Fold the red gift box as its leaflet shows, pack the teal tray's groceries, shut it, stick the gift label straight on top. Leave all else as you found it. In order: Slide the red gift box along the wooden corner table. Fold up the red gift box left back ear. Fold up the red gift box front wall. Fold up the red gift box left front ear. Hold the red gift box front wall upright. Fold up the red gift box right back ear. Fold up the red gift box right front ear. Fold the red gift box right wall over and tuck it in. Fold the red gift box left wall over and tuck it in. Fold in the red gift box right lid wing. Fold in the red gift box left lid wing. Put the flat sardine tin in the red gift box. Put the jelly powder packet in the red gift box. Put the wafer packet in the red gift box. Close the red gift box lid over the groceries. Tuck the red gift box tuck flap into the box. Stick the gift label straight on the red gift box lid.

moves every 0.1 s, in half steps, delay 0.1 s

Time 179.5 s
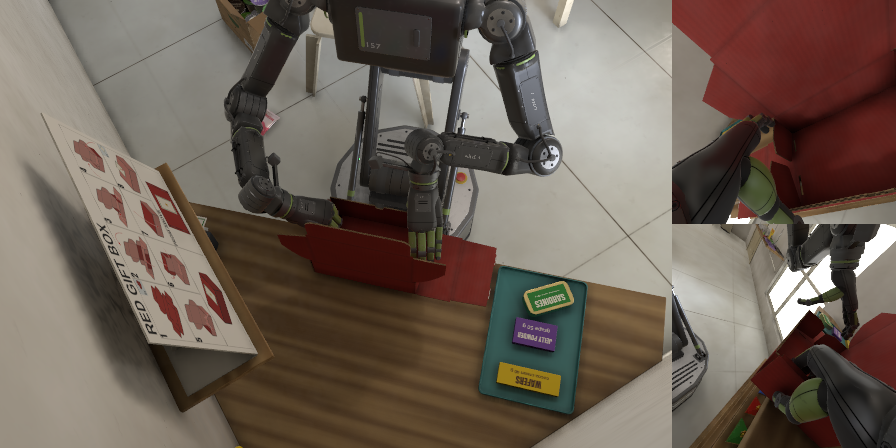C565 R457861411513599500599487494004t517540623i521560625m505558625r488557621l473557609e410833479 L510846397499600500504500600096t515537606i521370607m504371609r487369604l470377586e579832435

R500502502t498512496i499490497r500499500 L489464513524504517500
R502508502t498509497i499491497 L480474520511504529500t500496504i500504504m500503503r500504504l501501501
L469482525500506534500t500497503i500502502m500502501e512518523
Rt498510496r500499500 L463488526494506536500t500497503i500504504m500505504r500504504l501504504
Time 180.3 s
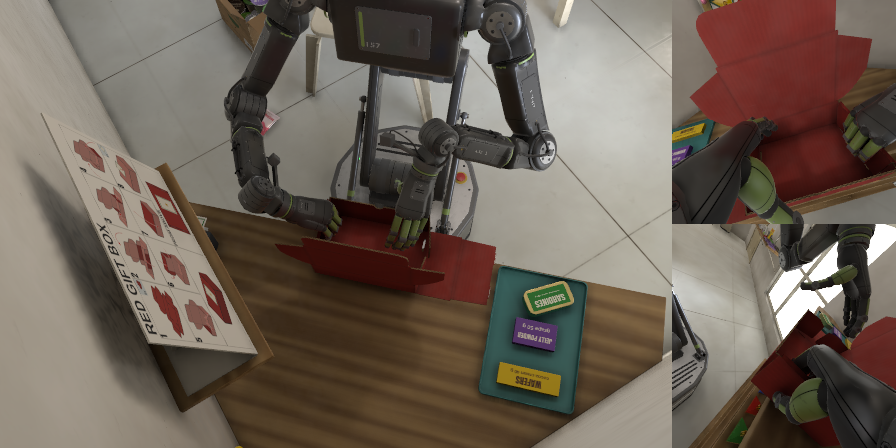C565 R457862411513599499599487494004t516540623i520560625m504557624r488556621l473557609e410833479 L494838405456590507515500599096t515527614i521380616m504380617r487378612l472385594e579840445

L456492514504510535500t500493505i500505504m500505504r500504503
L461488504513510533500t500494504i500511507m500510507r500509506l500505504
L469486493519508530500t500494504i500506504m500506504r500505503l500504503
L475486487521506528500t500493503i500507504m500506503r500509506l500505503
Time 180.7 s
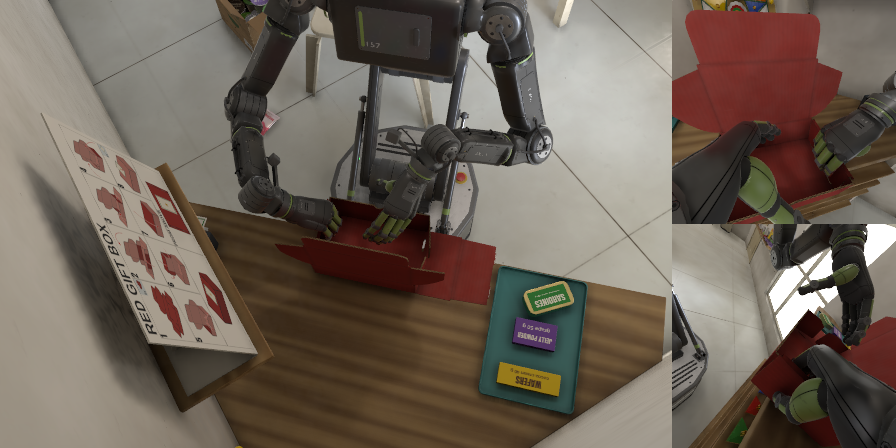C565 R457862411513599499599487494004t516540623i520560625m504557624r487555621l473557609e410833479 L485836407437575517522497597096t515519620i521389621m504388623r487386617l472390599e578843449

L479486486523506529500t500493504i500505503m500506503r500504503l500505503
L481488486525506527500t500497500i500507503m500506502r500506504l500503502
L481488488527506527500t500501500i500504502m500503502
L481490488527504527500t500499500i500501500
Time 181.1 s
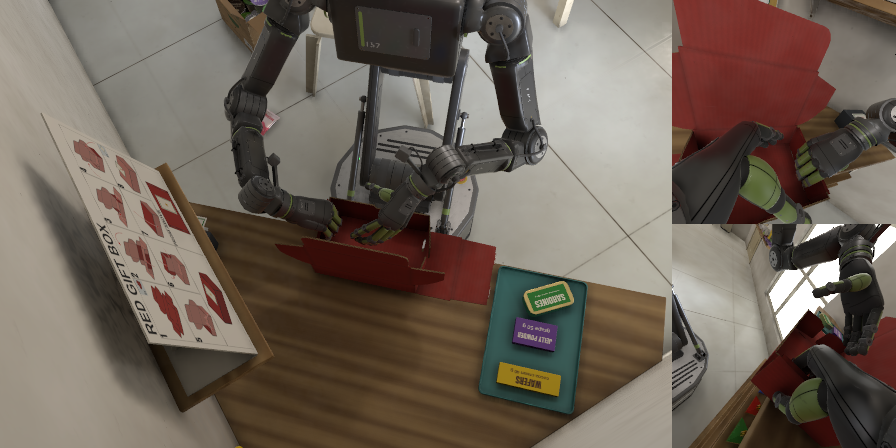C565 R457862411513599499599487494004t516540623i521560625m504557624r487555621l473557609e410833479 L479832404424556533529483594096t515514622i521397625m504394625r487392622l472395602e576844449

L483492488526504525500t500498501r500501500l500501501
L481492488526504525500
L479490488528504525500i500499500
L477492488528506525500
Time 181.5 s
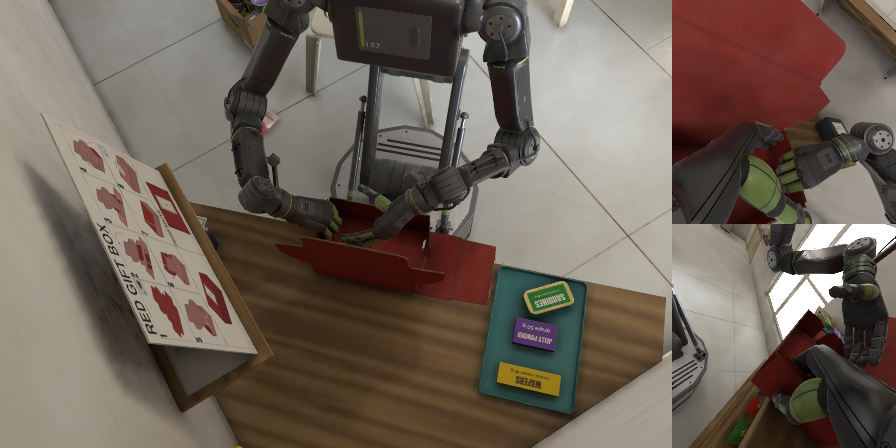C565 R457862411513599499599487494004t516540623i521560625m504557624r487555621l473557609e410833479 L475830402417533545536470588096t515512623i521394624m504393626r487393622l472396602e571845450

L467496488526506523500
L453500491522504520500l500499500
L429506503515502514500e468494483
L418514514e483486470
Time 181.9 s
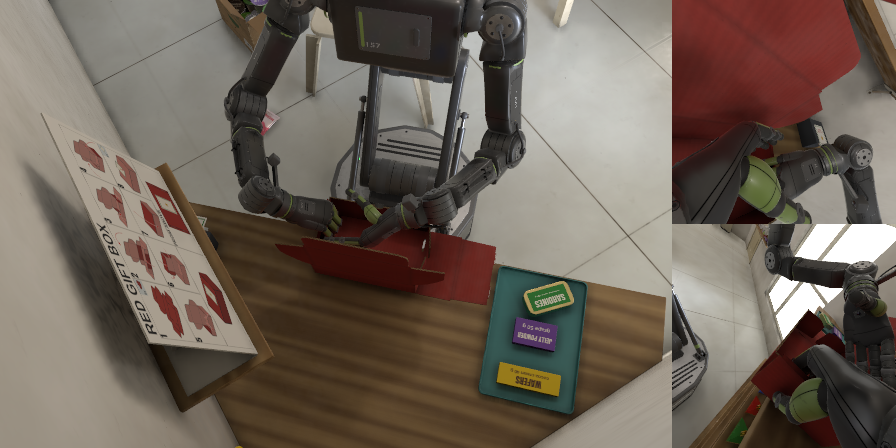C565 R457862411513599499599487494003t516540623i521560625m504557624r487555621l473557609e410833479 L463829400416512552545462581096t515512623i521394624m504393626r487393622l472397603e563845448

L446510512e492488477
L483504506
R502502502500500500500
hold
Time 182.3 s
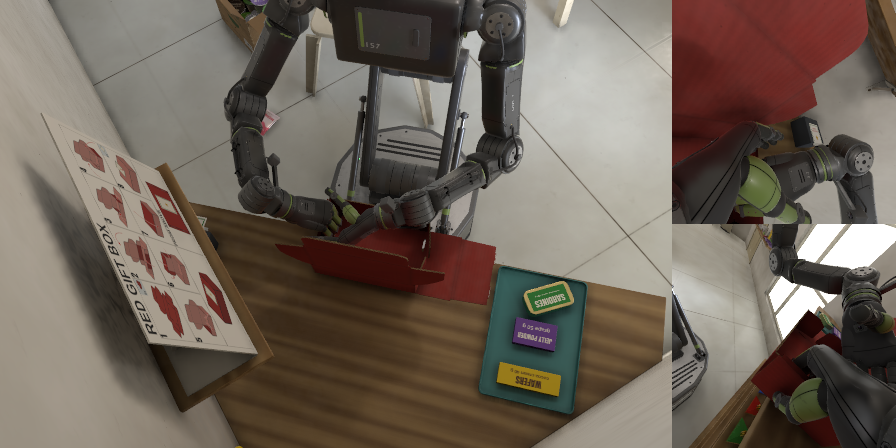C565 R457862411514599499599486494004t516540623i521560625m504557624r487555621l473557609e410833479 L456831402415512552544462581096t515512623i521394624m504393626r487393622l472397603e562844445

Rt498515494
L502498502
L504498502
hold
L504498502
hold
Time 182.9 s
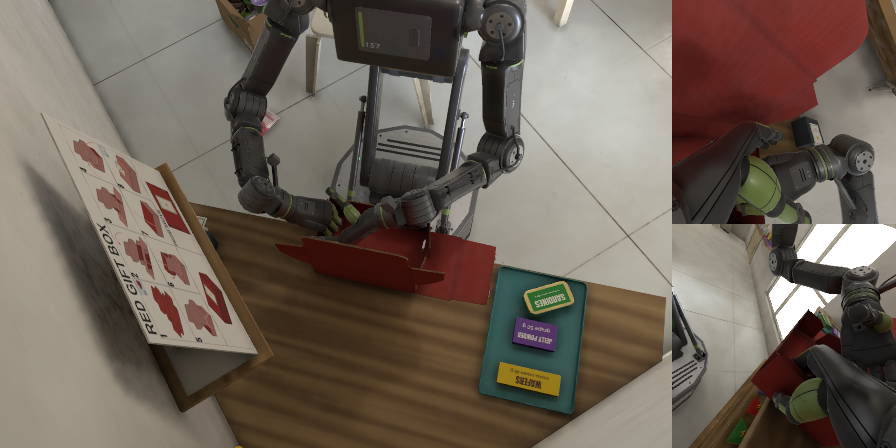C565 R457862411514599499599486494003t516540623i521560625m504557624r487555621l473557609e410833479 L457831402415512552544462581096t515512623i521394624m504393626r487393622l472397603e563844445

hold
hold
hold
hold
hold
hold
hold
hold
hold
hold
hold
hold
hold
Rt497514494
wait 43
L502508500500498500500
L502518502
L500524502500498500500
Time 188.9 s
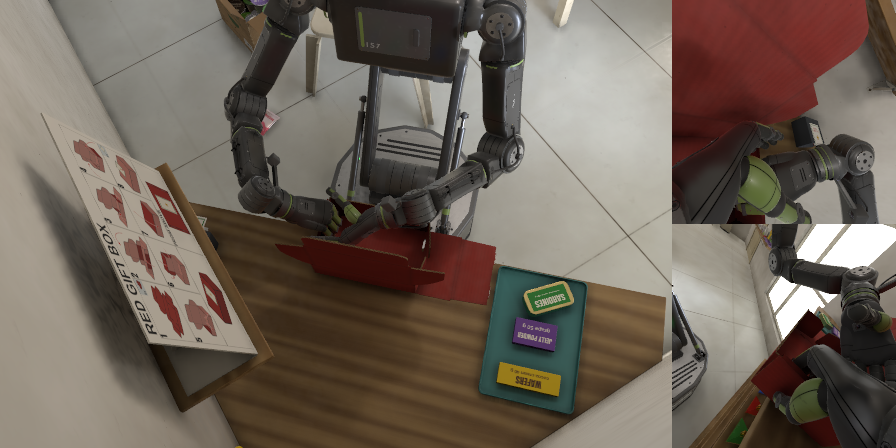C565 R457862411514599499599486494004t516540623i520560625m504557624r487555621l473557609e410833479 L457833402415512551544462582096t515512623i521394624m504393626r487393622l472397603e563845446

R502504502 L500524502
R502506502 L502524502
R502508502 L502530502
L500534502r495495499
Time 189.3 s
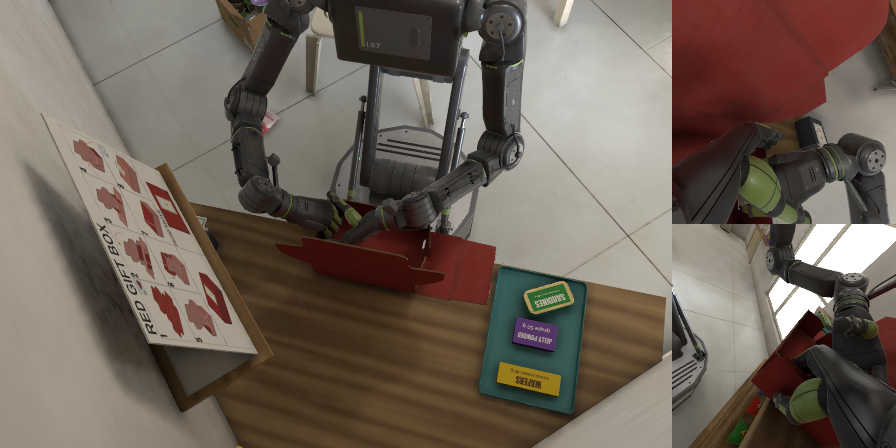C565 R457862411514599499599486494004t516540622i520560625m504557624r487555621l473557609e410833479 L457836402414512550543464583096t515512623i521394624m504393626r493397622l472397603e563846448

Rt497513495 L500538504r492493499
L500534504r490490498
Lr487488498
Lr485487497
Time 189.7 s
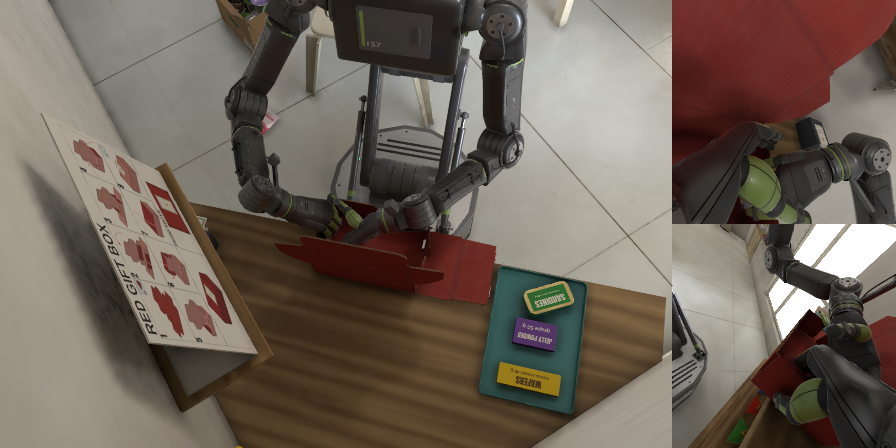C565 R457862411513599499599487494004t516540622i520560625m504557624r487555621l473557609e410833479 L457838401414512549543466584096t515512623i521394624m506392625r497402623l472397603e563846449

Lr484485497
L500528504r483484496
Lr481483495
Lr480483495
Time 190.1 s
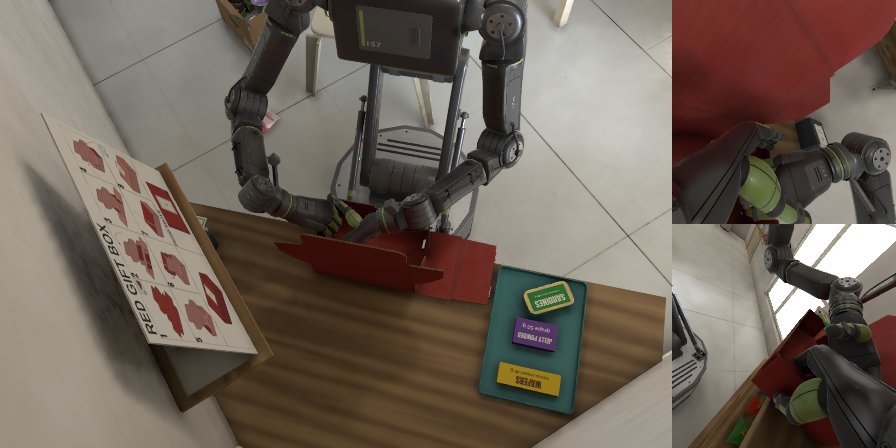C565 R457862411513599499599487493004t516540622i520560625m504557624r487555621l473557609e410833479 L457838402414512549543467584096t515512623i521394624m505392625r496401623l472397603e563846449

Lr479482494
Lr477481493
Lr476480492
Lr475479492
Lm499503500r473479491
Lr472478491
Lr471478490
Lr469478489
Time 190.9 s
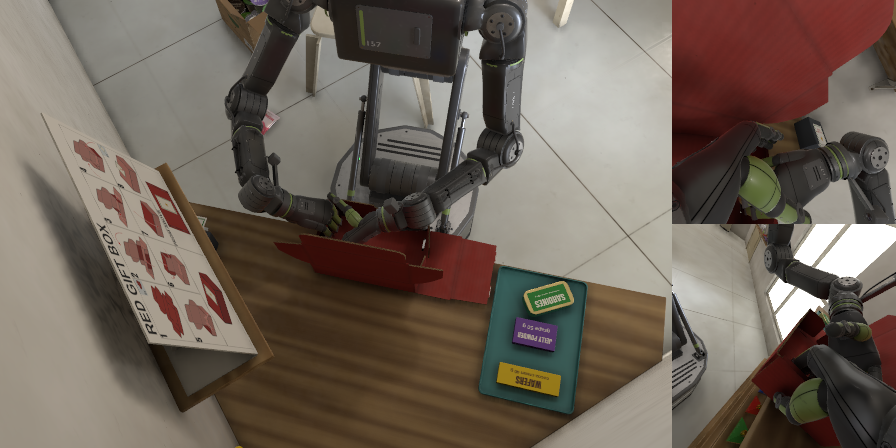C565 R457862411513599499599487493004t515540622i520560625m504557624r487555621l473557609e410833479 L457838402414512550544467584096t515512623i521394624m505391625r495398622l472397603e563846449

Lr469478489
Lr469477489
Lr469477488
Lr469476488
hold
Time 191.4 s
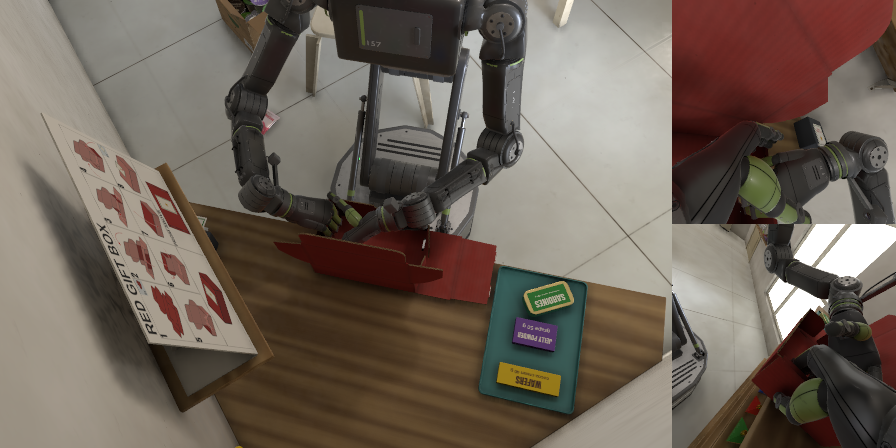C565 R457862411513599499599487493004t515540622i520560625m504557624r487555621l473557609e410834479 L457837402414512550544467584096t515512623i521394624m506391625r495395622l472397603e563846449

Lr469478487
Lr469478487
hold
hold
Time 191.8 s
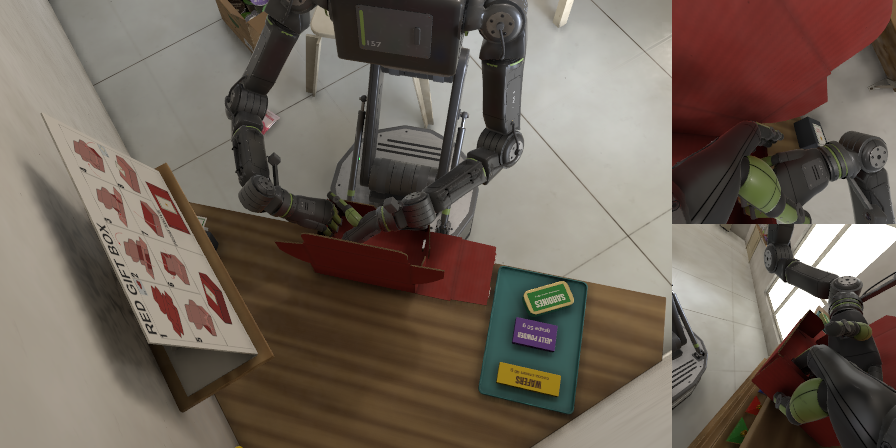C565 R457862411513599499599487493004t515540622i520560625m504557624r487555621l473557609e410834479 L457837402414512550544467584096t515512623i521394624m506391625r495394621l472397603e563846449

Rt499514495
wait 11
Lr469479488
hold
Rt500512496i500491497 L502532496
Rt500505499i500496499m500498499r500499500 L500510496
Rt500499500i500501500m500501500r500501500l500501500 L500482496
R500504500t500497500i500503500m500503500r500503500l500503500 L503472494r472482489
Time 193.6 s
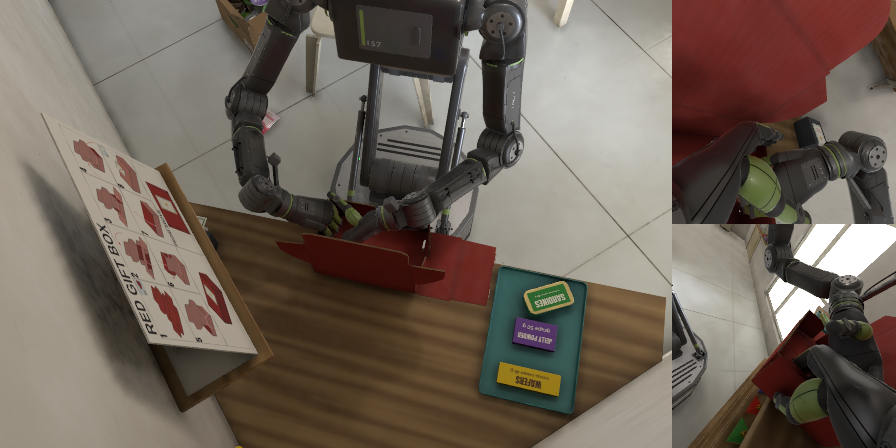C565 R457862411513599499599487493005t516539623i520560625m504558624r487556621l473557609e411834479 L456835403414512550544466583096t515512623i521394624m505393625r488389620l472397603e562845448

R500502502t500500499i500499500m500499500r500501500l500501500 L509476493r479487491
R502498502t500499500i500501500m500501500r500502500l500502500 L535478488r487488491
R502494502t500497500i500502500m500502500r500503500l500503500 L564480487r493492494
R502474504t500484501i500513500m500515500r500517500l500516500 L588480487r499498498
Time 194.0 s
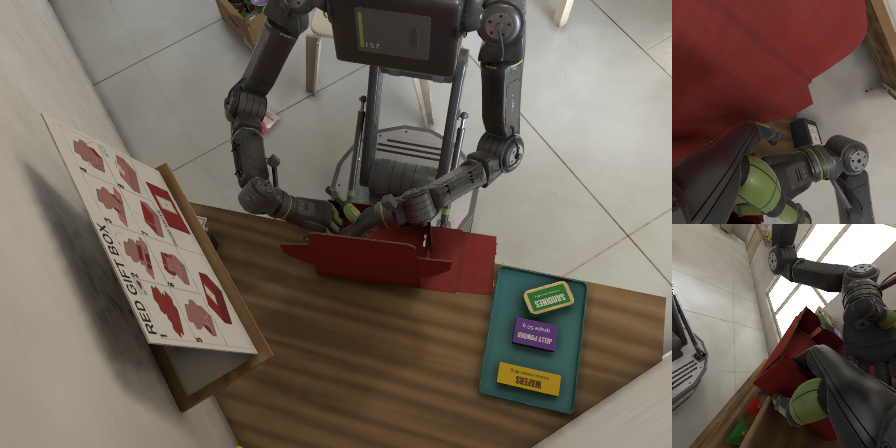C565 R457863411514599499599486494010t514535623i520562625m504560625r487560622l472562610e411834479 L460829401415512551544463582096t515512623i521394624m504394625r469377614l472397603e566844446

R502448504t501493501i500503500m500505500r500508499l499507499 L602478489500498498500r502502502
R506426501499508508500t501483501i500511500m500513501r501513500l500516499 L605482497496500500500r510508506
R508420499502514516500t500495501i500502500m500502501r500502500l500504500 L604492507492500499500r515511507
R511430495502520518500t500487500i501513500m500514500r500512500l501510500 L605502513488498501500r514514507
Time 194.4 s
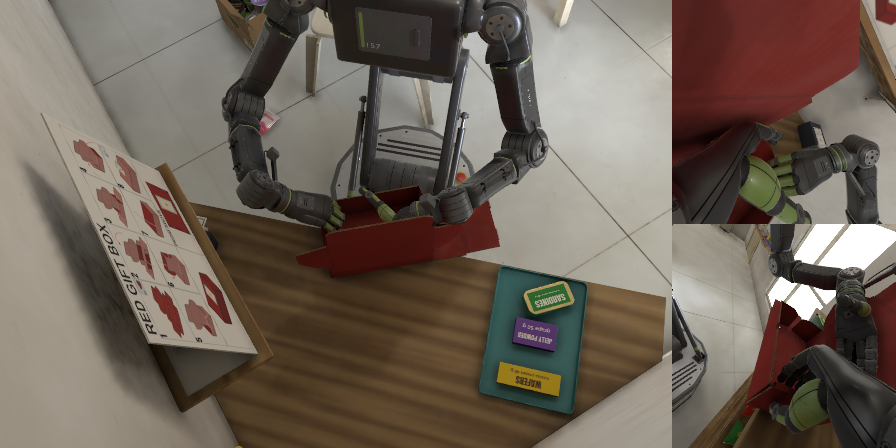C565 R458851410509600499599491490035t515521624i520572626m504571625r488573621l472576609e409829475 L481826399414513550543464583096t515512623i521394624m504394625r474379616l472397603e583842449

R513448491503524514500t500499500i501501500m500502500r500501500l501500500 L603508515486498503500r509509503
R522468482503528508500t500489500i500512500m500512500r500512500l500511500 L603510517488498503500r505507502
R533484469502532502500t500498500i500502500m500501500r500502500l500505500 L601510517488498501500
R545494458500534500500t500487500i500513500m500513500r500513500l499512498e537506474 L601510517490500501500
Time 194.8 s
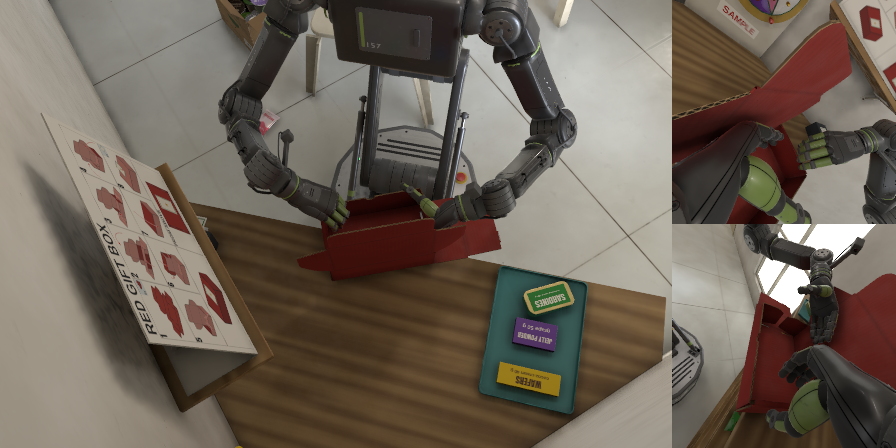C565 R461841407500600501596500471053t515513625i521581626m504581626r487581622l473585610e411827470 L504828402413517546541472587096t515512623i521394624m504394625r487391621l472397603e599840462

R549496455498534500500t500498500i500502500m500502500r500502500l500501500e543506472 L601510517492500503500m500499500
R551502459498532500500t500489500i500511500m500512500r500511500l500509498 L599514518494500503500
R546510467500526500500 L598518522494500503500
R530520479500518500500 L592522528493500505500
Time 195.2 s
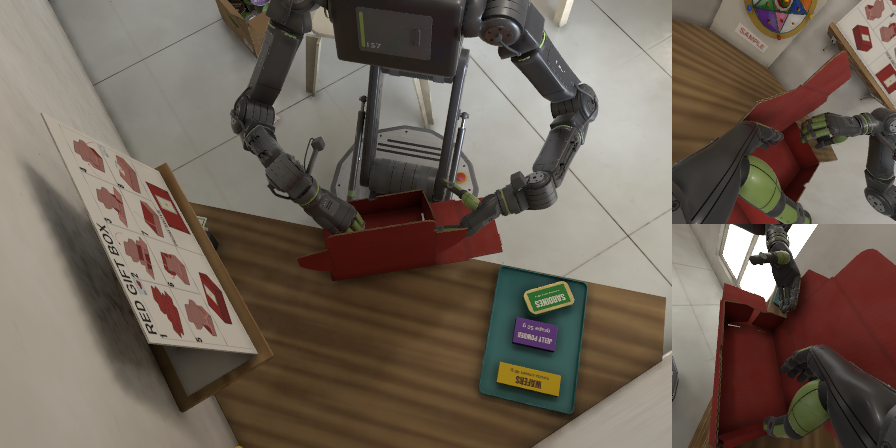C565 R472842397500600501586500449070t515504625i521590626m504590626r487590622l472592608e419828464 L526831405412518545541479589096t515512623i521394624m504393625r487393621l472397603e609836475

R515528488498510500500 L581528531493500505500e508502561
R504546496498504500500 L565540535496500504500e496508556
R500564500 L552556538496500504500e490512553
R498574502 L540572536496500504500
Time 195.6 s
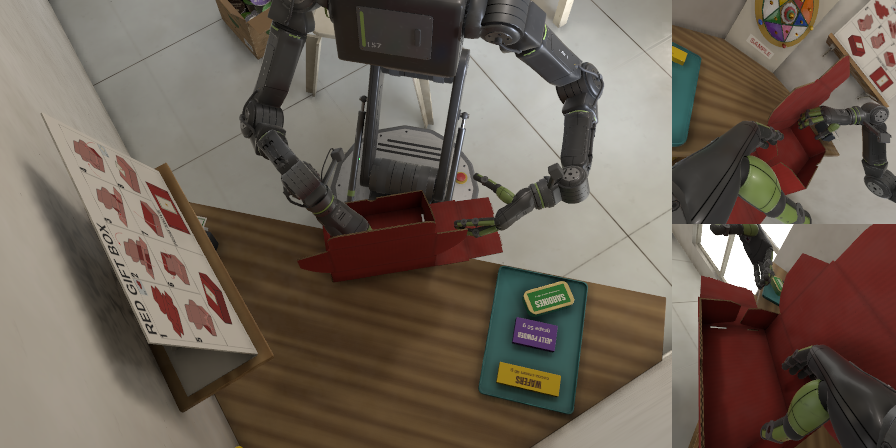C565 R476850395500600500582500443079t515500625i521594626m504595626r487594622l473595607e422832467 L543839411411518543540484590096t515512623i521394624m504393625r487393621l472397603e610837488

R498570502 L530582535496500504500
R498554502 L517558526
R500536502 L505524513
R500526502 L500502504
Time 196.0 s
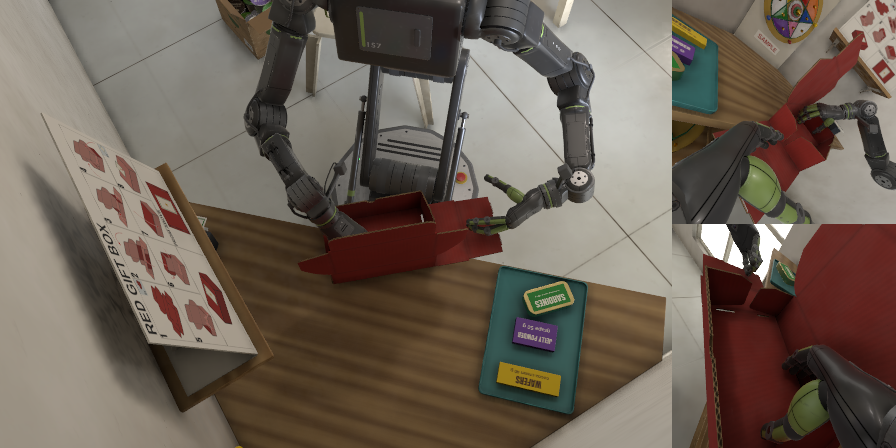C565 R476864395500600500582500443080t515500625i521594626m504595626r487594622l473596607e423835471 L549853417411517542540488591096t515512623i521394624m504393625r487393621l472397603e607840494

R498524502
R498518502
Rt500502500m500499500
Rt500508501i500498500
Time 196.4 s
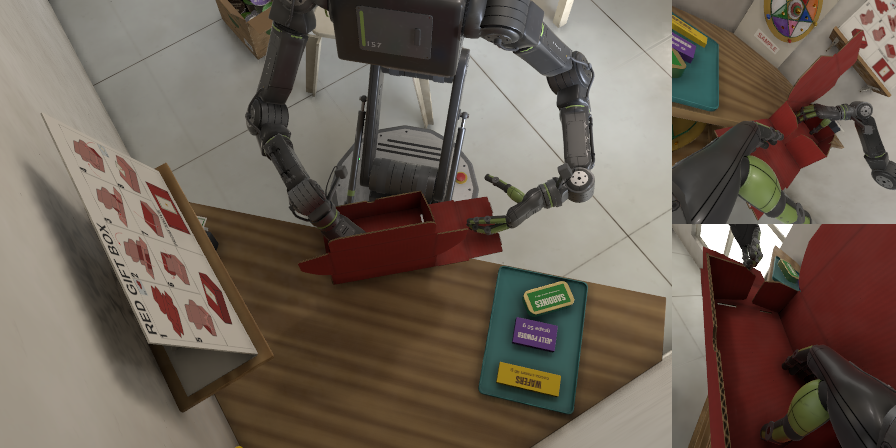C565 R476866395500600499582500443080t515499625i521594626m504593625r487594622l473595607e423836471 L549853418411517542540488591096t515512623i521394624m504393625r487393621l472397603e607840494

Rt501513501i500495500m500497500
Rt500512501i500496500m500498500
R496516504t500510501i500498500
Rt500507500i500499500m500499500 L496498498
Rt500505500i500499500 L494498495
Rt500504500i500501500
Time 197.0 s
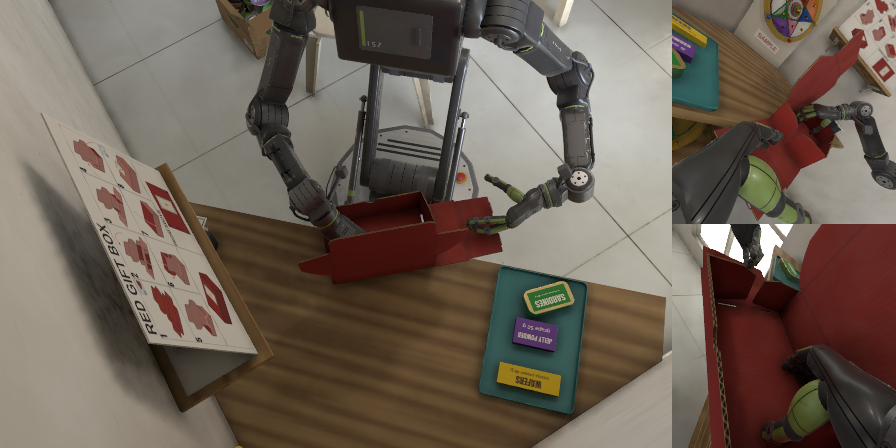C565 R476866395500600499582500443079t515499624i521592625m504594625r487594622l473595607e423836471 L549853417411517542541488591096t515512623i521394624m504393625r487393621l472397603e607840494

Rt500504501m500500501
Rt500503501 L498500500
hold
Rt500502500
hold
hold
hold
hold
hold
hold
hold
hold
Ri500501500
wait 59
L490498519500484500500
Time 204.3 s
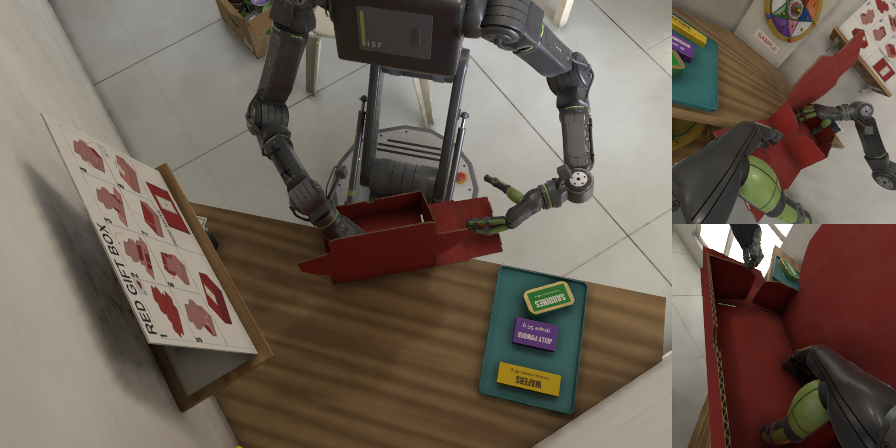C565 R476866395500600499582500443080t515499624i521594626m504593625r487594622l473595607e423836471 L549853417411517542541487591096t515512623i521394624m504393625r487393621l472397603e607840494

L480496540500468500500
L475496550500462500500
L473498549498464500500
L471500561500470500500
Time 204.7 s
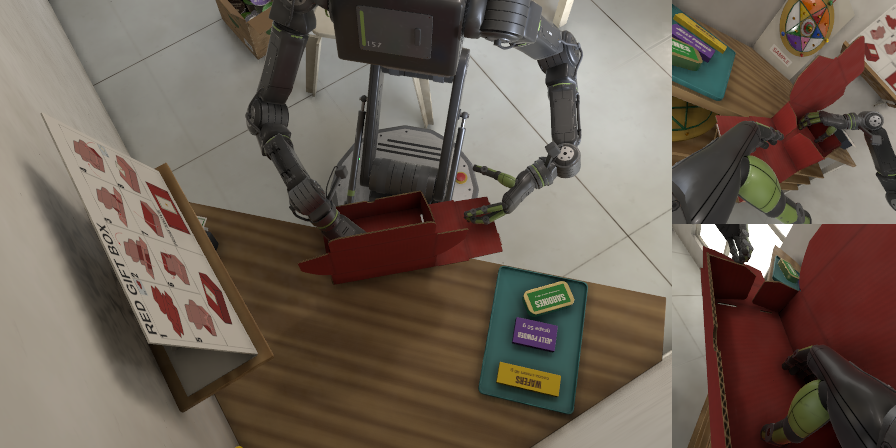C565 R476866395500600499582500443080t515499624i521594626m504594625r487594622l473595607e423836471 L544853426403517518516488598096t515512623i521394624m504393625r487393621l472397603e600839516

L472502575500478500500
L473508582500488500500
L476516578500498502500e470458573
L482530558497500506500e494466542
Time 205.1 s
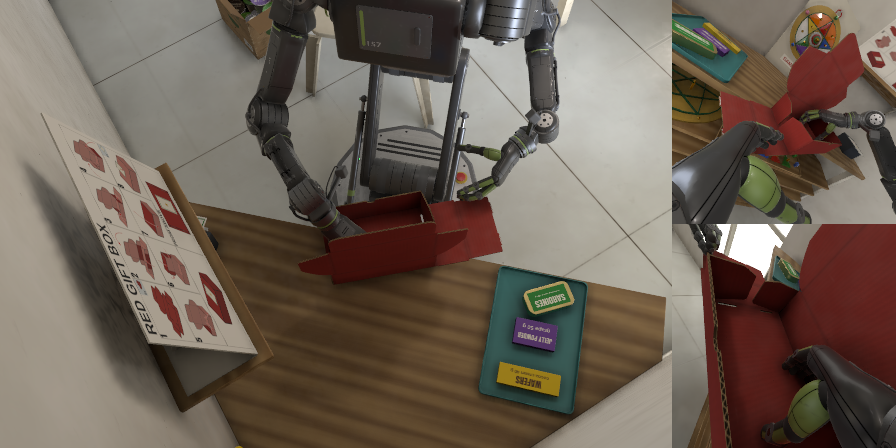C565 R476866395500600499582500443080t515499624i521594626m504594625r487594622l473595607e423836471 L538854443402517507505488599096t515512623i521394624m504393625r487393621l472397603e590831537

L488548535495500508500e505484515
L490570515495498508500e505506492
L492582503495496506500e498520480
L492568495498496504500e492524477
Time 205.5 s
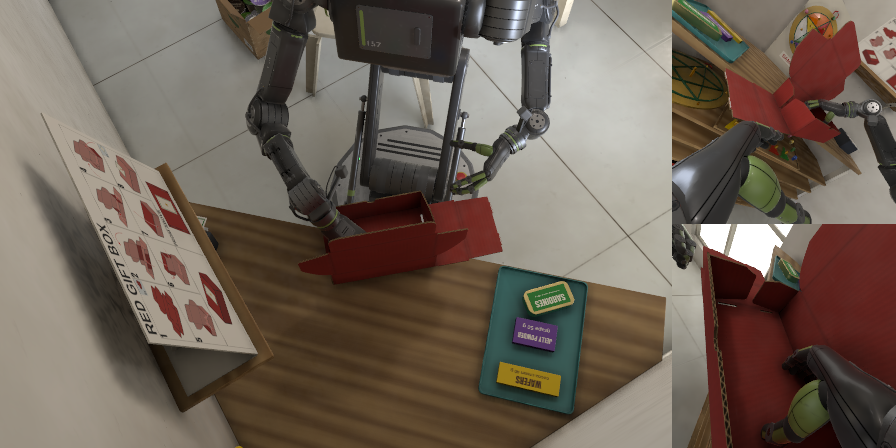C565 R476866395500600499582500443080t515499624i521594626m504594625r487594622l473595607e423836471 L536868447401512505504492600096t515512623i521394624m504393625r487393621l472397603e590831537

L493546489
L495526471
L497512455
L499504448
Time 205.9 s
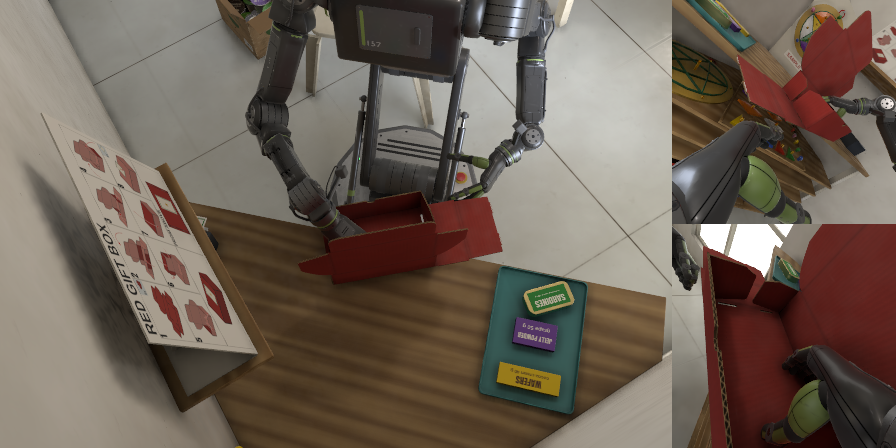C565 R476866395500600499582500443080t515499624i521594626m504594625r487594622l473595607e423836471 L535875442401511504503492600096t515512623i521394624m504393625r487393621l472397603e589836531

L501500450
L500486466
L496472483t500496501i500504501m500505500r500505500l500502501
L493456491500500498500
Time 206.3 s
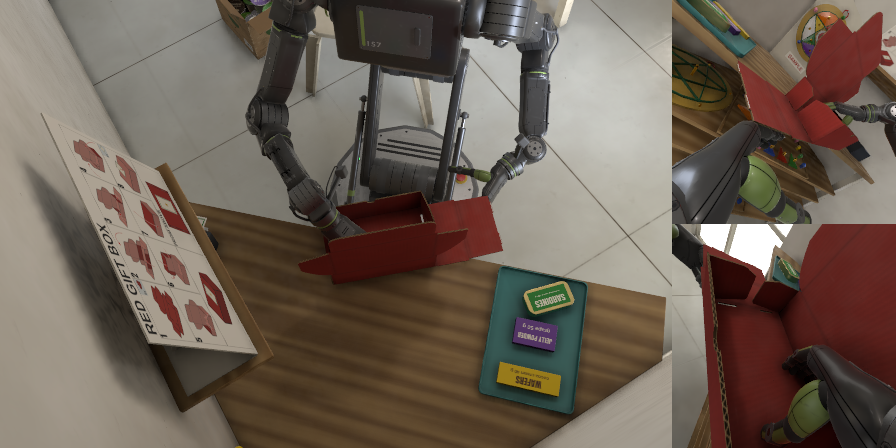C565 R476866395500600499582500443080t515499624i521594626m504594625r487594622l473595607e423836471 L535873435401511504503492600096t515511623i521395625m504394625r487394621l472397603e591839526

L493446489498502496500t500493501i500504501m500505500r500506500l500504502
L494438483495506487500i500504500m500505500r500505500
L496436479490510479500t500489502i500505501m500502500r500506500l500502501
L498444478482514476500t500476502i501512502m500506501r500506500l500501501
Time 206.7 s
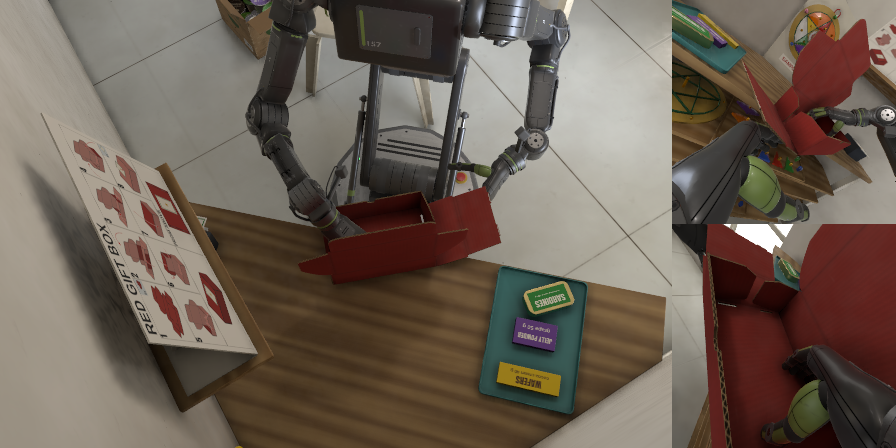C565 R476866395500600499582500443080t515499624i521594626m504594625r487594622l473595607e423836471 L535861432402521508507495600087t515504624i519403626m504401625r487401621l473404606e601834523

L500452480476514475500t501470500i501514501m500508500r500505500l499501501
L498452480476514475500t502464496i501518501m500511500e550478461
L494448481477516473500t502470492i501518498m500512499r500505500l500504502
L488444479474516475500t499517500i502498498m500507500r500508500l500507502
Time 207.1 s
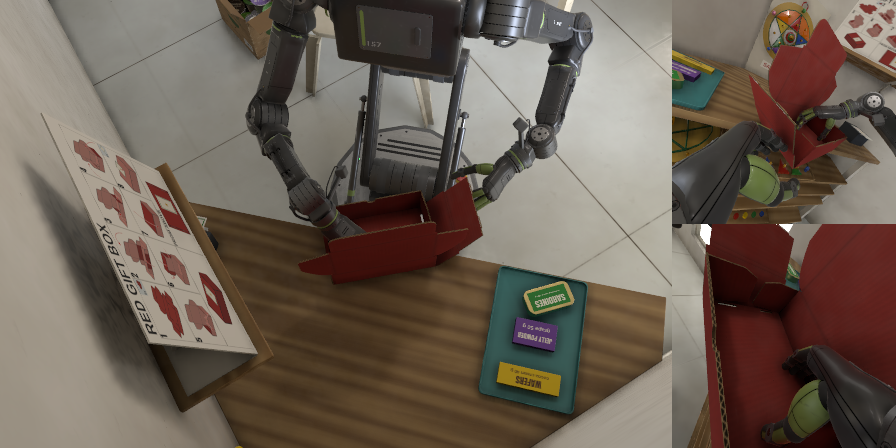C565 R476866395500600499582500443080t515499624i521594626m504594625r487594622l473595607e423836471 L535851428410541513519510598032t517465622i519423627m504412625r487407621l472406608e612829514

L482444478474516477500t498522502i502496498m500508500r500512500l500508502
L476450479474516477500t498525503i502489499m500502500r500506500
L472460481472516479500i501493499l500502500
L466468482472514481500t500504500i501493500
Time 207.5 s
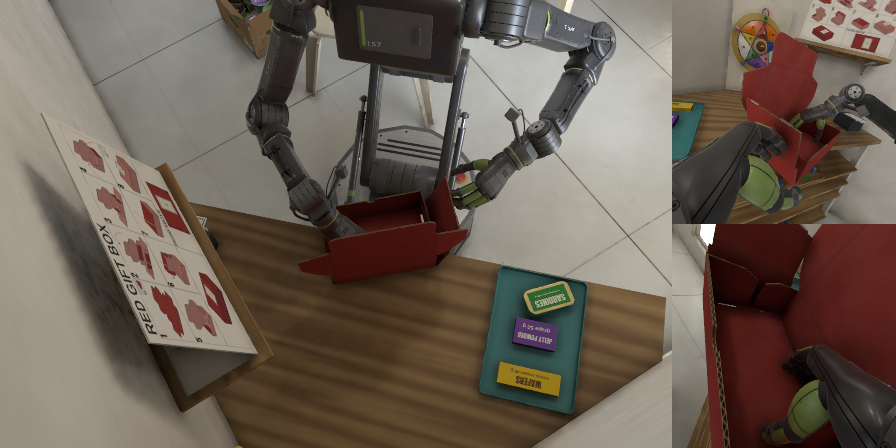C565 R476866395500600499582500443080t515499624i521594626m504594625r487594622l473595607e423836471 L531841424420558514533524591056t515488625i521417625m504417625r487416621l472414610e620826502

L459474484472514481500
L456480483470516481500
L456488483470516483500i500499500
L456498483472516483500
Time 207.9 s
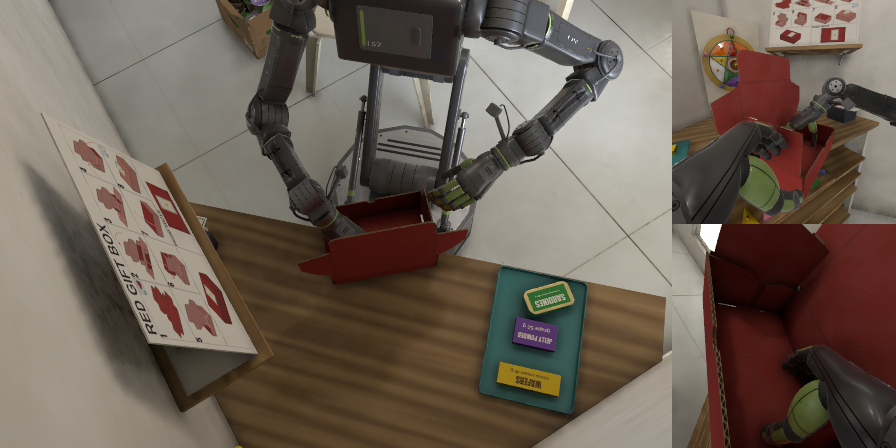C565 R476866395500600499582500443080t515499624i521594626m504594625r487594622l473595607e423836471 L523837420430571508548538579059t515489625i522414625m504417625r487416621l472414609e620827488

L456506481472518483500i500500501
L460510480471518485500
L462514480474520483500i500499500
L468516483476522481500
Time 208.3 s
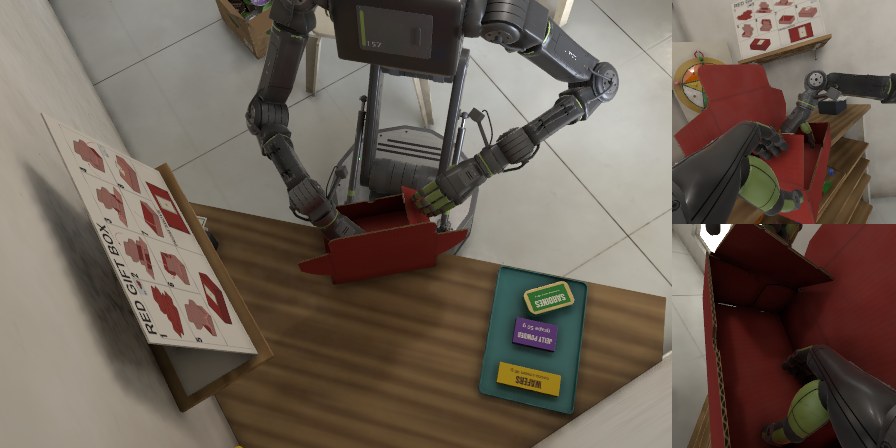C565 R476866395500600499582500443080t515499624i521594626m504594625r487594622l473595607e423836471 L515840416440580501563546562058t515489625i521416626m504417625r487416621l472414609e616831476

L474516483478522480500
L481516486482522476500i500501500
L485516486487522472500m500497501
L487516487489522471500m499496501
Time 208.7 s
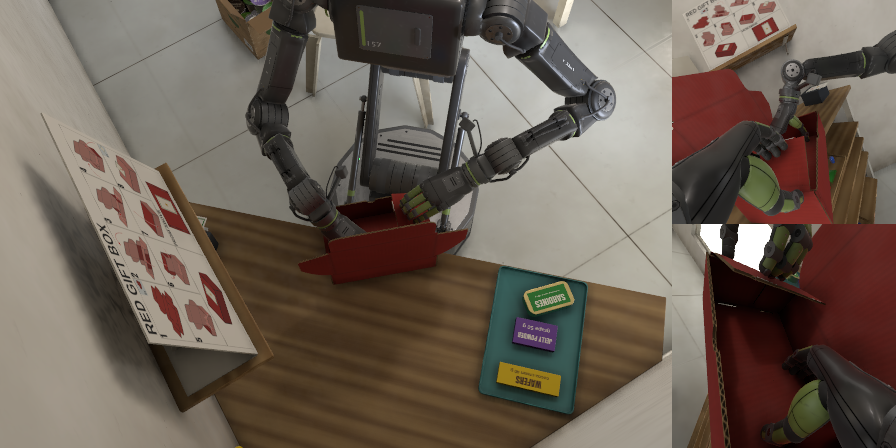C565 R476866395500600499582500443080t515499624i521594626m504594625r487594622l473595607e423836471 L511844413455589498580541544058t515490624i521416625m504419625r487416621l472414609e613830464

L487516489491520473500
L491510493494512483500m499497501
hold
L498500500t499497500m500498501
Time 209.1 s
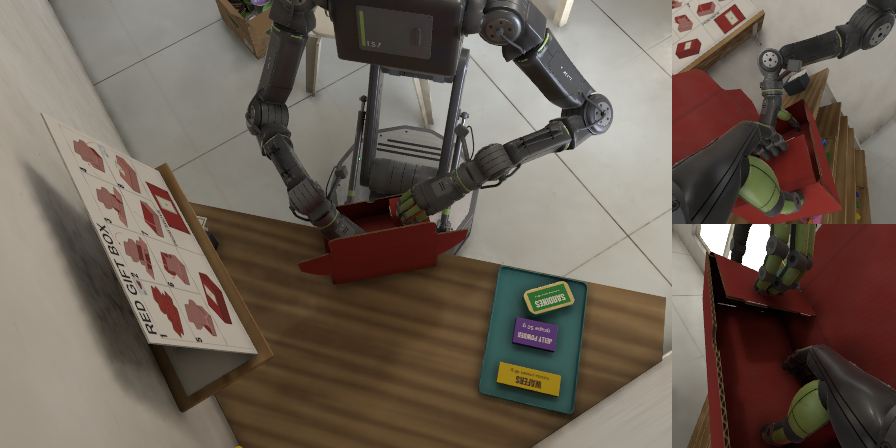C565 R476866395500600499582500443080t515499624i521594626m504594625r487594622l473595607e423836471 L510846412467594497589532533061t516492624i521416625m503416625r487416621l472414609e610829457

Lt500495500i500502500m500501500r500506500l500506500
L496502500500500498500t500489499i500506500m501503499
L492508499499506486500t501479498i499511500m501506499
L488516499499514474500t502468494i499515498m501509498
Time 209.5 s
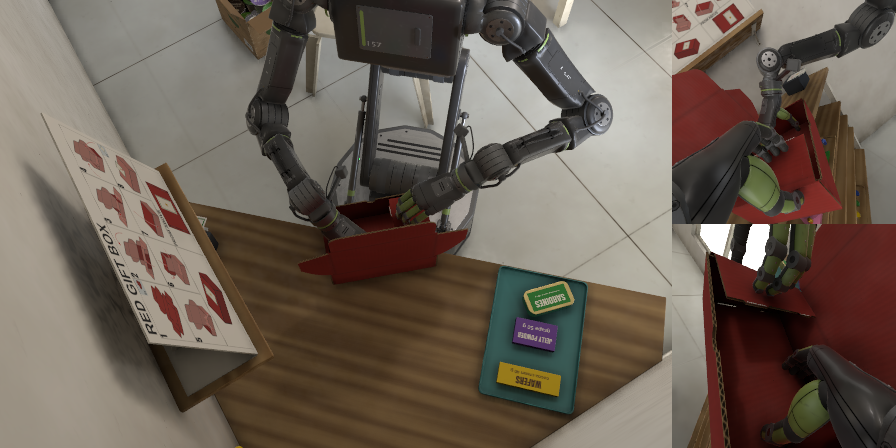C565 R476866395500600499582500443080t515498624i521594626m504593625r487594622l473595607e423836471 L511847412471596497590528532054t516489624i521422625m504417625r487421621l472420609e609829455

L486520499497520470500t501472495i500510498m500507499
L484522498497522470500t500478497i500507499m500506500r500504500l500504500
L486524495501518470500t499489499i500501501m500502501
L490524495505512472500t498494500i500499501m500500501
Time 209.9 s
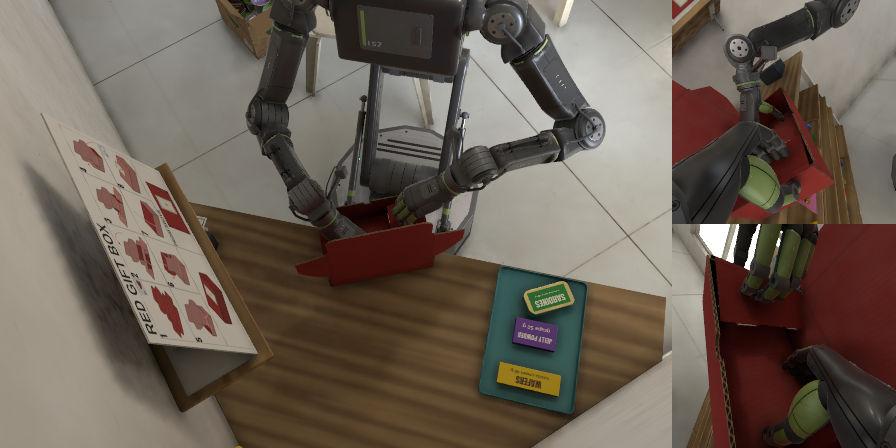C565 R476866394500600499582499443081t513497624i521594626m504593625r487594622l473596607e423836471 L510850412493600498598507518035t517478623i521430624m504425624r488425621l472423609e601828444

L492524495505506476500t498498500i500497501r500501500l501500500
L496522496504502480500t498501500i500496500r500499500l500498500
L498520496503500486500t499503500i500496500r500498500
L500516498501500490500t499501500i500499500m500501500r500499500l499500500
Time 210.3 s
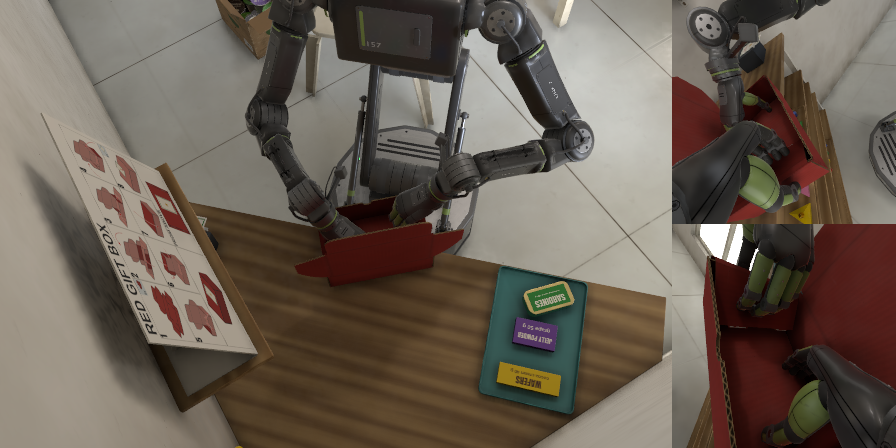C565 R476866394500600499582499443081t513497624i521594626m504593625r487594622l473596607e423836471 L510855410508600501599492515041t516481624i521425625m504424625r488425621l472422609e596828439

L504514500t499499500m500500501r500504500l500504500
L508512503500502502500t500492499i500504500m500501500r500505500l500505500
L510510503500504504500
L508510503500506504500m500502500r500502500
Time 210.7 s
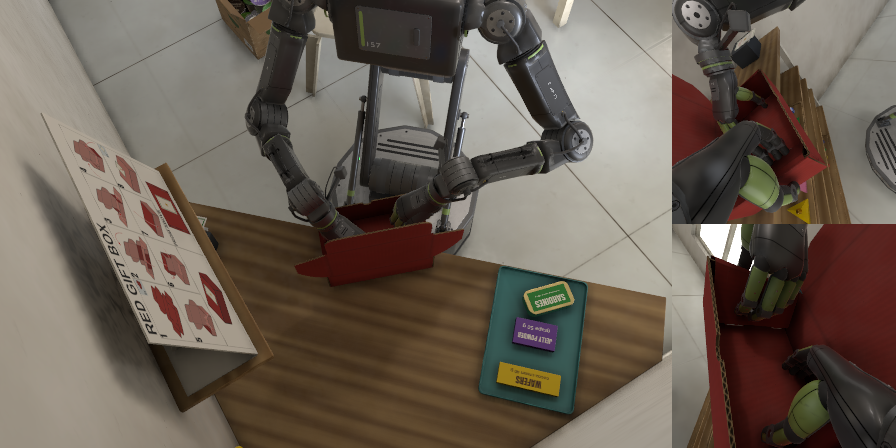C565 R476866394500600499582499443081t514497624i521594626m504593625r487594622l473596607e423836471 L511857410508600501599492513036t515476623i521426625m504424625r488428621l472427609e597828441

L506510503499506506500t500496500i500504500r500502500l500501500
L506510503499504508500m500502500l501502500
L508510503499504508500i500504500r500502500
L506508503499504506500t500497500m500503500r500502500l500503500
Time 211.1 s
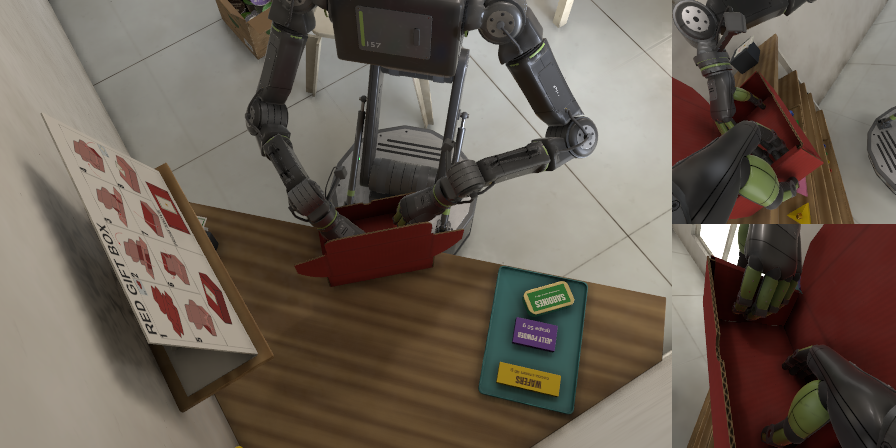C565 R476866394500600499582499443081t514497624i521594626m504593625r487594622l473596607e423836471 L512859411503600500599497510030t515473623i520428625m504426625r488430621l473428609e600828443

L506506503500504504500t500497500i500504500r500502500
L506504503500504504500t500497500r500502500l500502500
Lt500496499i500505499m500503499r500503500l500502500
Lt500495499i500506499l500503500
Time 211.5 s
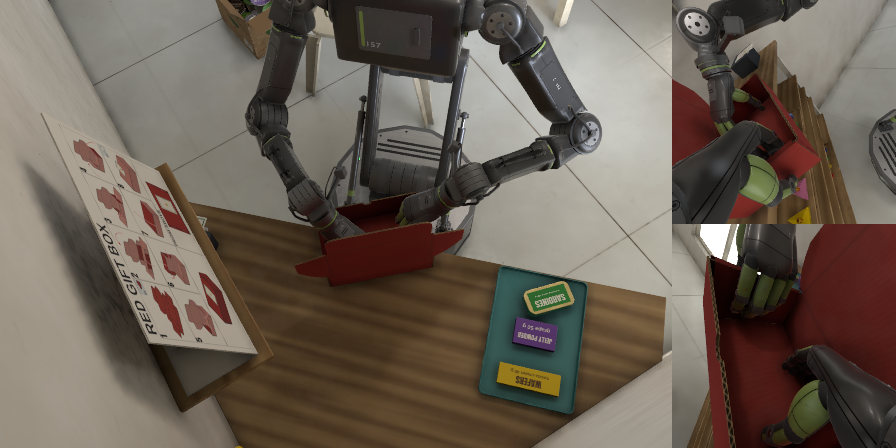C565 R476866394500600499582499443081t514497624i521594626m504593625r487594622l473596607e423836471 L513860411500600499600500507025t516469623i520429625m504429625r488433621l472431609e602828445

Lt500494499i500507499m500503500r500501500
R500498502500500500500 L500498502500500500500t500494499i500507499m500503500r500502500
Lt500492498i500508499
Lt501490497i500509498m500504499l500501500
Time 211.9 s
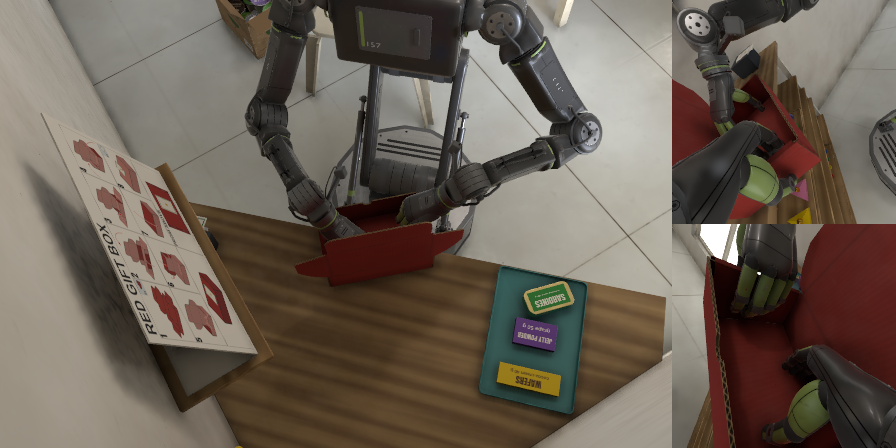C565 R476866394500600499582499443079t515500624i521594626m504593625r487594622l473596607e423836471 L513860411500600500600501507023t516469624i520430625m504431625r487434622l472433609e602828445

Lt501488496i500509498r500502499l500502500
Lt501487496i500510498m500504499r500503499
R500500502 Lt501486496i500510498
L500500502500502502500i500511498m500504499r500502500
